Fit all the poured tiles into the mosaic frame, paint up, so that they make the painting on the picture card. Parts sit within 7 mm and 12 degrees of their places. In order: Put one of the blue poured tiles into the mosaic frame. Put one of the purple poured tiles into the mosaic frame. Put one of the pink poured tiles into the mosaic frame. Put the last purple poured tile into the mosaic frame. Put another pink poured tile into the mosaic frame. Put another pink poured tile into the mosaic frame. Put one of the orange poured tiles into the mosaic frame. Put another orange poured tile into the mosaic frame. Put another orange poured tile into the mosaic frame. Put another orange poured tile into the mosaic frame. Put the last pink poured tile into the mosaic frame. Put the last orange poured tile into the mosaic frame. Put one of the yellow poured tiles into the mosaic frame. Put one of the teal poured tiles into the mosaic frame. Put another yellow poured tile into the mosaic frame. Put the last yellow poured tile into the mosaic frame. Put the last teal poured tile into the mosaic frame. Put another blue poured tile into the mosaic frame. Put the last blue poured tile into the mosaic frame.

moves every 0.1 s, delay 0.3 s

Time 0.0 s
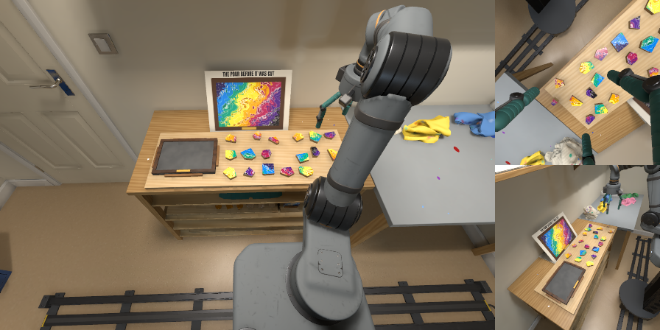C554 R577620380500600501400500497128e556538324

hold
R500501500501503500500
R500502501502508500500
R499504502503517501500
R499507503505525501500
R499509504507533502500
R499510505508540504500
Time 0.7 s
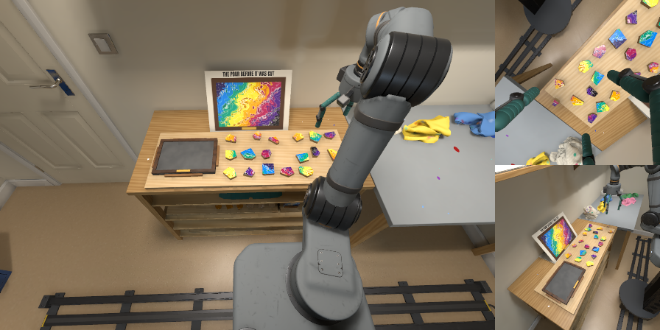C554 R577621380499600504401499511128e556538324

R499511505508543505500
R499511506508543506500
R498511506509543508500
R498511505509543510500
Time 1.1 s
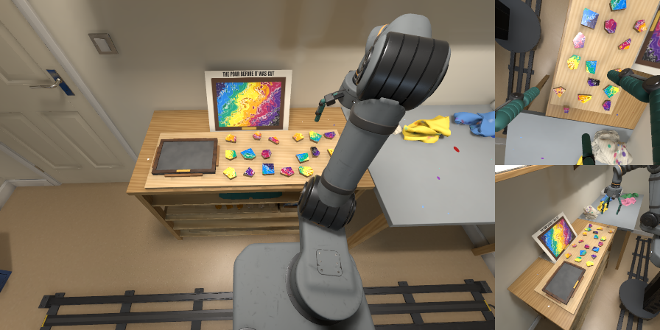C554 R576627383499599517429488570128e552537320

R499511505509543511500
R499511506508542512500
R498512506508541514500
R498512506508541515500
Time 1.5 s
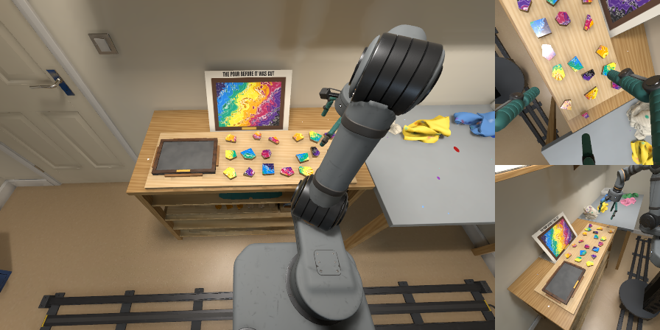C554 R576631385499596529482471594128e549537318

R499510505508537515500
R499509504507532514500
R500507503505524511500
R499505502503516508500
